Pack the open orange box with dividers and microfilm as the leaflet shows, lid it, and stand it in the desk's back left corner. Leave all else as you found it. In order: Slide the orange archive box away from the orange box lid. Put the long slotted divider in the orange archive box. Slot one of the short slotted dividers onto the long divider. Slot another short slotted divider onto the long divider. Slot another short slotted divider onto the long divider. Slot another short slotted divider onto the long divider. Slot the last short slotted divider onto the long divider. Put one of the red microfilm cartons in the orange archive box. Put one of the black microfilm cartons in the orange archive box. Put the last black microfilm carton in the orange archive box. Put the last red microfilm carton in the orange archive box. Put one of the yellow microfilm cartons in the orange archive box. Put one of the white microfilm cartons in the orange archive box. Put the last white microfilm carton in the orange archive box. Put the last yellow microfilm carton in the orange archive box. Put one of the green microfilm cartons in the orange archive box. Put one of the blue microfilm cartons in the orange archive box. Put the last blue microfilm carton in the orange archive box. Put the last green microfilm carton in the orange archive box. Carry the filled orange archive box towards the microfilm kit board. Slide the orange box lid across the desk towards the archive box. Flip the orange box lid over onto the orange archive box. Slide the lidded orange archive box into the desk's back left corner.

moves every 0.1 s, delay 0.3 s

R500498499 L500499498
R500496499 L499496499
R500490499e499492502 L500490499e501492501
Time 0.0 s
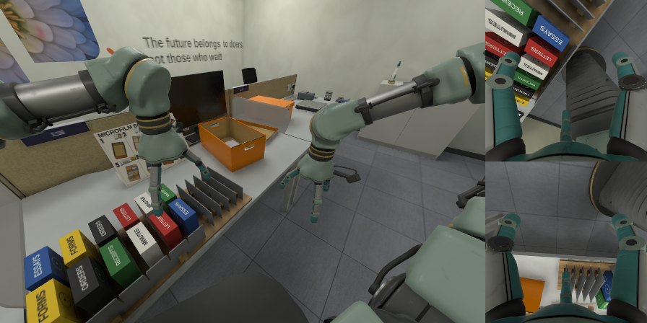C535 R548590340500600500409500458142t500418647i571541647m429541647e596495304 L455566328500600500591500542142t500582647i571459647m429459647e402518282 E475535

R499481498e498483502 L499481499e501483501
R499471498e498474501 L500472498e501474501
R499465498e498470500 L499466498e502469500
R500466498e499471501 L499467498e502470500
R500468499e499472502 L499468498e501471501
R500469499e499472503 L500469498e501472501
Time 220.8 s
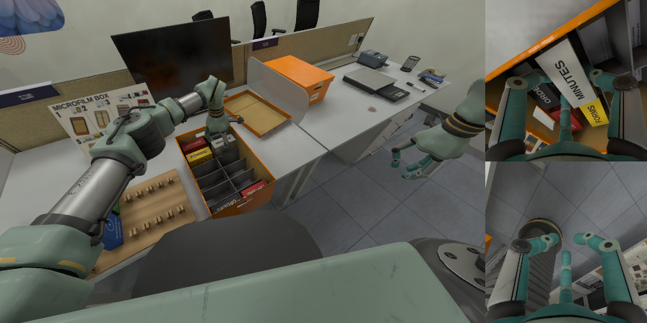C553 R619596323499600498564499423028t500478647i519511647m481511647e639537256 L472626381499600501553501415047t500539647i524486645m477485645e438560319 E490552

hold
hold
Lt500490498i499504499m502505499
Lt500499500i500499500m500500501
L499499498500500500500t500501500i501499500m498499500
Lt500502500i503498500m497499500
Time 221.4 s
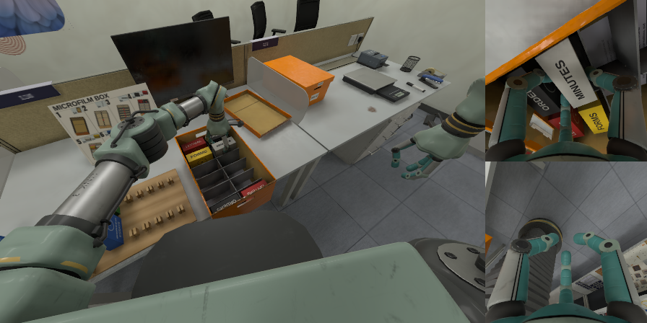C552 R619596323499600498564499423028t500478647i519511647m481511647e639537256 L473630381499600501553502415047t500540647i524486645m477485645e438562319 E490552

Lt500503500i504498500m496499500
Lt500506500i512493501m488494501
Lt500506499i515491501m488495500
Lt500503499i516490501m489494500
L498498499t500498500i514490501m492496501
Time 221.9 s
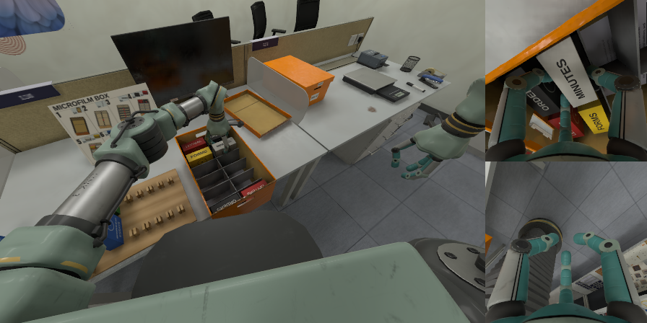C552 R619596323499600498564499423028t500478647i519511647m481511647e639537256 L473630381499600502552502415053t500544647i525486645m474484646e438562319 E490552

Lt500495500i511490501m497499501
Li508491500
Li505492500m501501500
L499493499
L499484499i501493500
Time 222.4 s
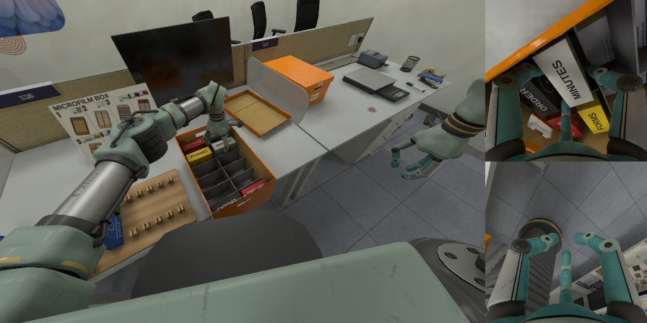C552 R619596323499600498564499423028t500478647i519511647m481511647e639538256 L472630381499600501552502415075t500545647i541479647m461477647e438563319 E490552

L499472499i500494500
L499463498i498496500
L498453497499500499500i498498500
L497442496i496503500e497470503
L489442488499497499500i496506500e481470501
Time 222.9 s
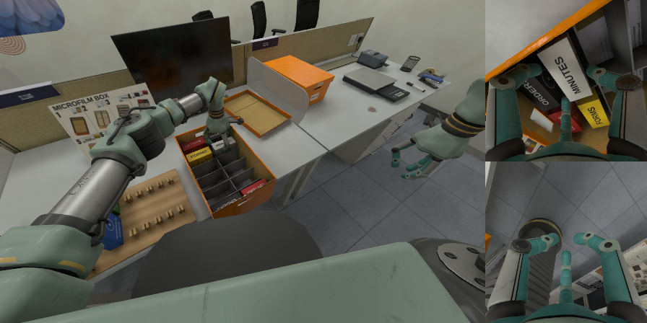C553 R619596323499600498564499423028t500478647i519511647m481511647e639538256 L472625381499600502552502415076t500544647i543473647m462478647e437560319 E490552

L475453476499491499500
L460469463499486499500
L449484453499482499500
L445494448499481500500i499501500
L443499446499480500500e425511470
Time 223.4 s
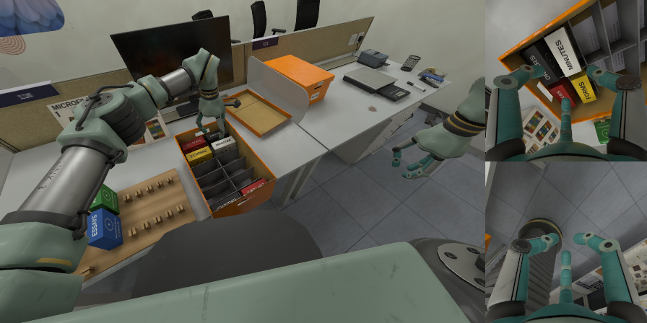C553 R619595323499600498564499423028t500478647i519511647m481511647e639537256 L469605378500600501556501417073t500544647i539477647m462478647e430549319 E490552

Re500501503 L444502446499480500500
L443502446499479500500
L443502446499479500500
L443502446500480500500e441510456
L443503446499480500500e444511452
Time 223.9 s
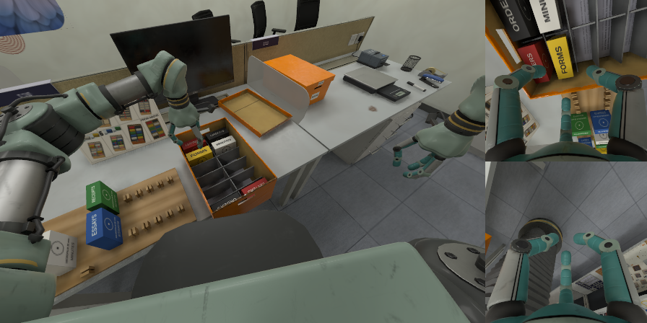C552 R619595323499600498564499423028t500478647i519511647m481511647e640537256 L448603359500600501575500434072t500544647i538478647m462478647e401549310 E490552

L443502446499480500500e448512449
L443501447499480500500e451507446
L443501447500480500500e454506442
L443502446500480500500
L443501446499480500500
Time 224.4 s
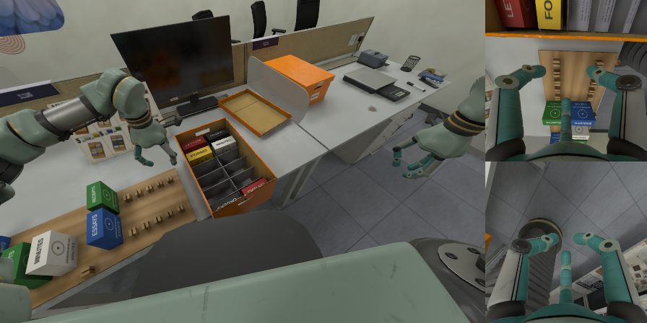C552 R619595323499600498564499423028t500478647i519511647m481511647e640538256 L427604339500600501590500456072t500544647i538478647m462478647e378554293 E490552

L443501446499480500500
L443502447499480500500
L444502447500480500500
L444502447500480500500
L444501447500480500500
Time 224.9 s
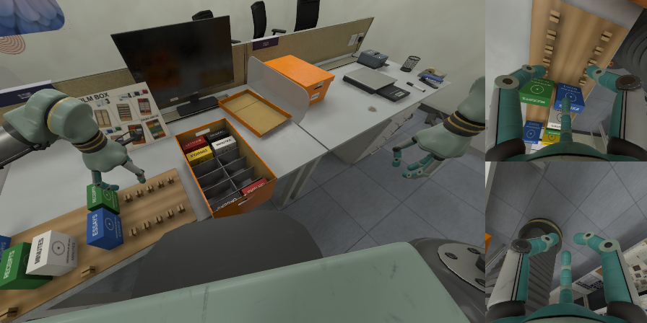C552 R619595324499600498564499423028t500478647i519511647m481511647e640538257 L405605320500600500598500481072t500544647i538478647m462478647e361555269 E490552

L443501447499480500500
L443501446499480500500
L444501447499480500500
L444501447500480500500
L444502447500480500500
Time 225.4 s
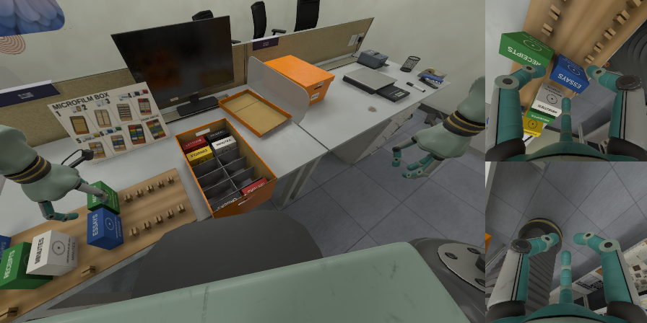C552 R619595324499600498564499423028t500478647i519511647m481511647e640538257 L384606300501600500600499508072t500544647i538478647m462478647e352552240 E490552

L445504448500480500500
L448507451500479501500
L457512459500481501500
L470519471500484501500
L482519482500489500500
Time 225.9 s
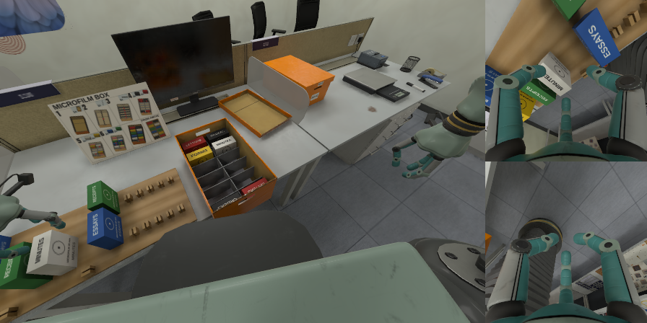C552 R619595324499600498564499423028t500478647i519511647m481511647e640538257 L363608281501600500594499534072t500544647i538478647m462478647e353545213 E490552

hold
L497506496500497500500
hold
L500500498
hold
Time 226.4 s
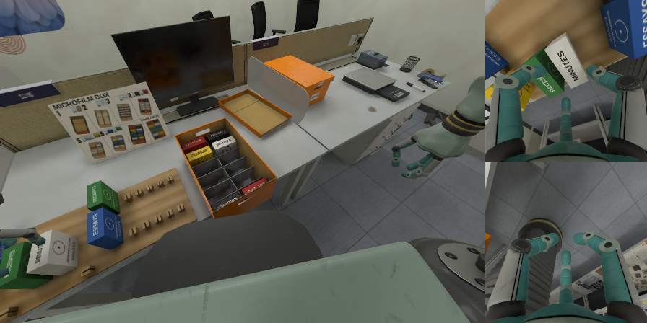C552 R619595324499600498564499423028t500478647i519511647m481511647e640538258 L353614271501600500587499550072t500544647i538478647m462478647e356541203 E490552

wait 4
L501499500
L501499501
L501499502
L501499501
hold
hold
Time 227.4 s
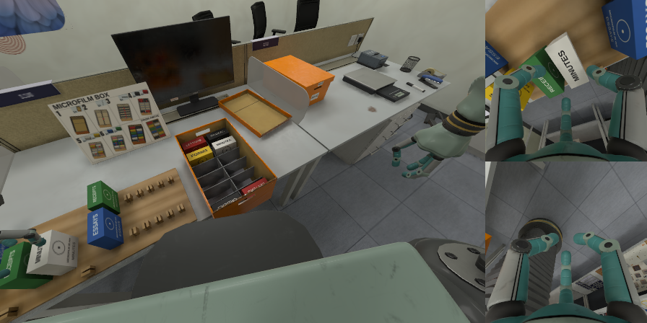C552 R619595324499600498564499423028t500478647i519511647m481511647e640538258 L353614271500600500586500550072t500544647i538478647m462478647e355541202 E490552

L501509499
L501519499500501500500
L501527499
L501529500
L500528500
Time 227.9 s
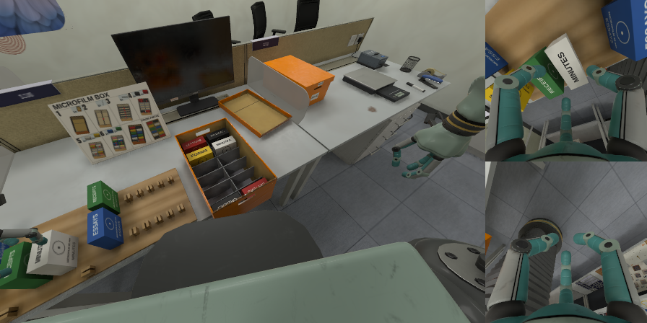C552 R619595324499600498564499423028t500478647i519511647m481511647e640538258 L353615272500600500586500550072t500544647i538478647m462478647e355541203 E490552

L500526499
L500518499
L500510499
hold
hold
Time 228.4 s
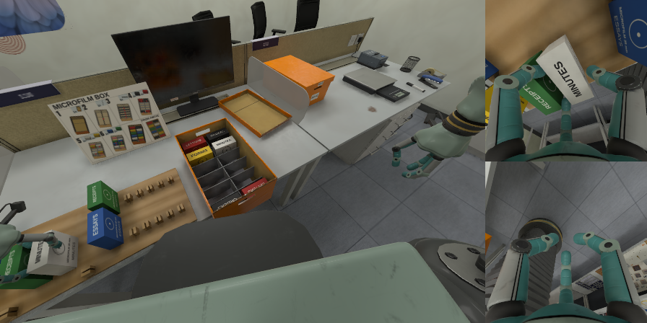C552 R619595324499600498564499423028t500478647i519511647m481511647e640538257 L353626272501600500587500550072t500544647i538478647m462478647e354543206 E490552

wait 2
Lt500495500i496502500m505502500
hold
Lt500495500i496502500m505502500
Lt500495500i496503500m505503500
Lt500495500i496503500m505503500
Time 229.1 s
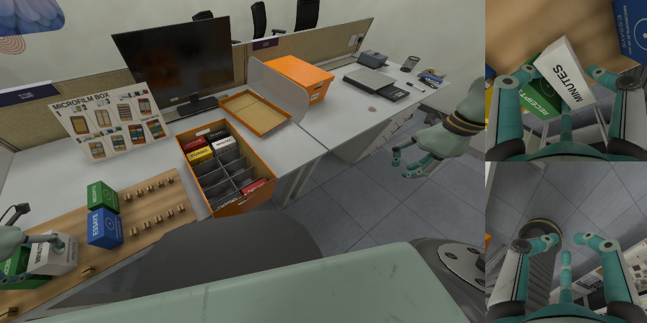C552 R619595324499600498564499423028t500478647i519511647m481511647e640538257 L353628272500600500587500550070t500543647i537478647m463479647e354543207 E490552

Lt500501500i500501500
Lt500501500i501500500m505503500
Lm505504500
Lm505504500
Lt500494499i493504499m505504498
Lt500489497i487508496m511507495
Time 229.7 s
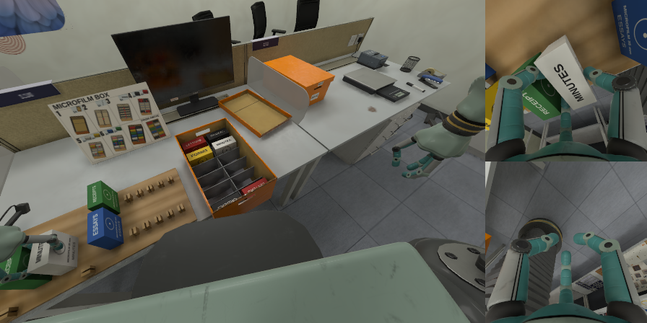C552 R619595324499600498564499423028t500478647i519511647m481511647e640538257 L353628272500600500587500550060t500539647i533481647m469481647e354543207 E490552

Lt500484496i482511494m515510493
Li487510495
Lt500483496i491509497m511512496
Li495509498m507511497
Lt500484496m506512497
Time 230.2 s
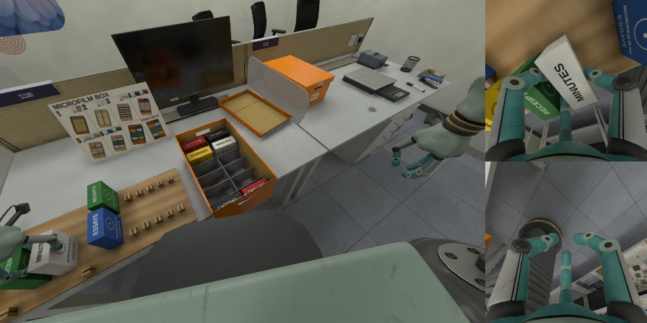C552 R619595324499600498564499423028t500478647i519511647m481511647e640538257 L353628272500600500587500550050t500538647i526483645m476483645e354543207 E490552

Li495510497m506513496
hold
Li496511497m505514496
L501494499
L501485499
L500473499i497511497m504514496e502498491
L500462499
L500450499
L501440499i490507496m511509495
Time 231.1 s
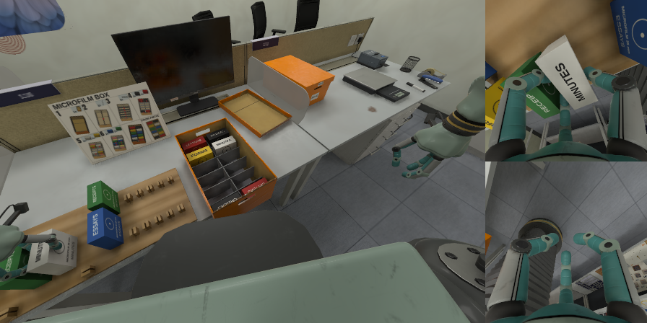C552 R619595324499600498564499423028t500478647i519511647m481511647e640538257 L353626272500600500587500550046t500538647i524485645m478485645e354543206 E490552

L502432500
L505428503
L515435511500495500500
L529450521500488500500i495508497m508511495
L542467532500481500500
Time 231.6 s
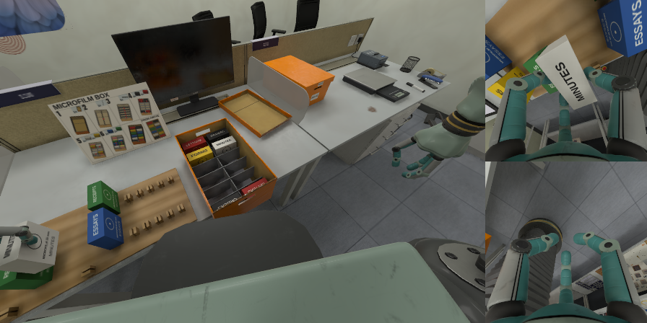C552 R619595324499600498564499423028t500478647i519511647m481511647e640538257 L353606272500600500587500550044t500538647i521484644m480484645e356541202 E490552

L551479539500478500500
L556486543500476500500
L559490545501476499500i495509497m507512496
L561491544501475499500e496520576
L561492543501475499500e502518578
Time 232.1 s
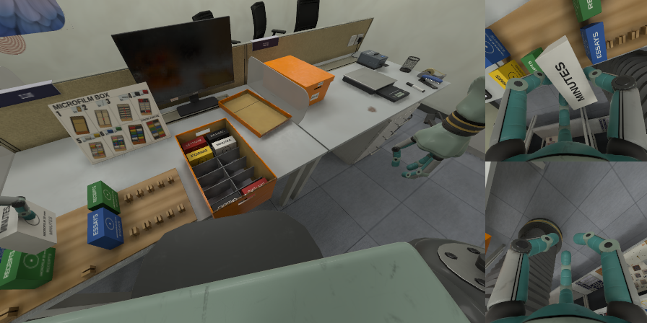C552 R619595324499600498564499423028t500478647i519511647m481511647e640538258 L366590282500600500577500564044t500538647i520484644m481484644e353542212 E490552

L563492541500476500500e507515581
L565492538500477500500e513512582
L567493535500478500500m506513495e517506579
L568493532501478500500e523500577
L568494528501478500500e526494572
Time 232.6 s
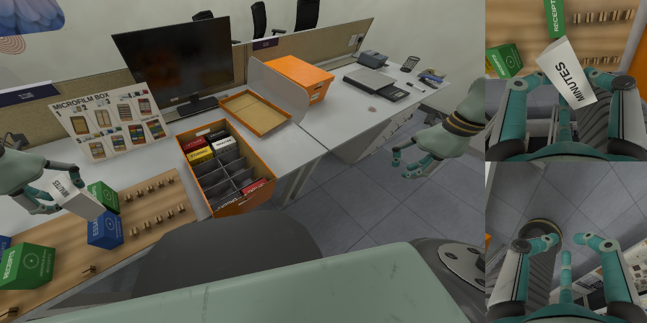C552 R619595324499600498564499423028t500478647i519511647m481511647e640538257 L389587299500600501552499585043t500538647i521485644m481484645e352550239 E490552

L567495524501477500500e529494568
L566495521501476499500e533492564
L566496518501475499500i496510497m505513496e538497563
L566496517501474499500e542496561
L567497515500474499500e548497560
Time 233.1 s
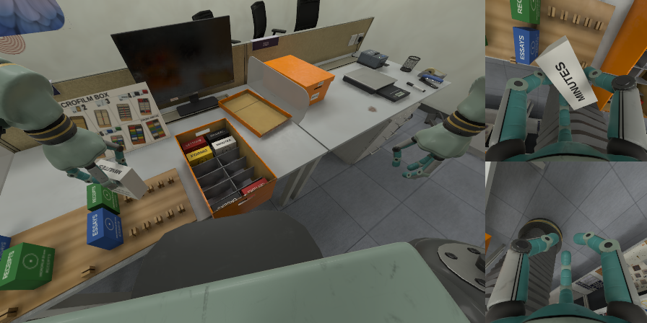C552 R619595324499600498564499423028t500478647i519511647m481511647e640538257 L414585311500600501525499597043t500538647i521485644m481484644e360550268 E490552

L569497514501474499500e551494557
L571497513501474500500e555495555
L572498511501474500500e560494553
L573498510501474500500e565496547
L572498508501475499500e565495542
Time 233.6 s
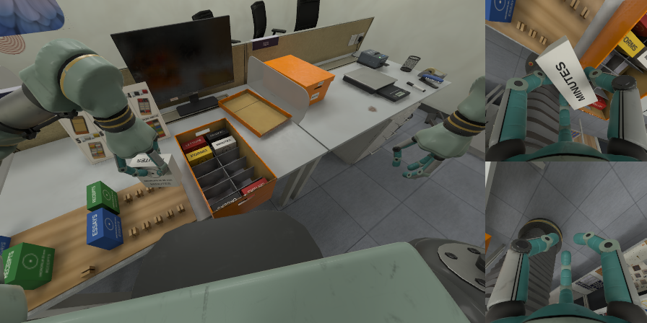C552 R619595324499600498564499423028t500478647i519511647m481511647e640538257 L440585317500600501492499600043t500539647i521485644m481485644e376548291 E490552

L569498507501477499500e564495536
L561498506500480499500e558497529
L549498504500483499500i497509497m504513496e547499521
L535498502500488499500
hold
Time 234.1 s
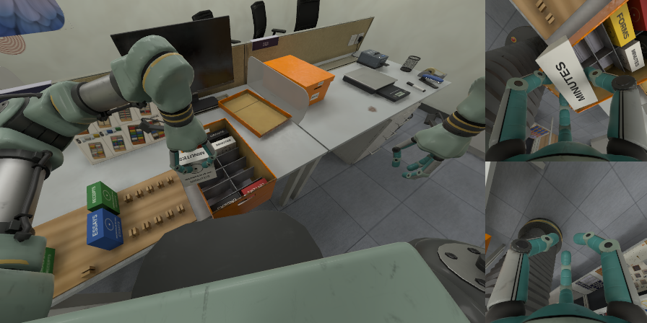C552 R619595323499600498564499423028t500478647i519511647m481511647e640538256 L467585321499600502460498592043t500539647i521485644m481485644e399546310 E490552

hold
L502498499
hold
Lt500483495i498509498m504514496
hold
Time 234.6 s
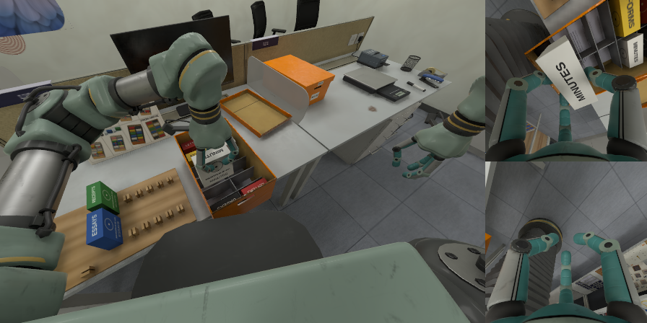C552 R619595323499600498564499423028t500478647i519511647m481511647e639538256 L479584322499600501449498586044t500539647i521485644m480485644e412546315 E490552

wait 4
L498498498
Li499509498m504513496
hold
L498499499
hold
hold
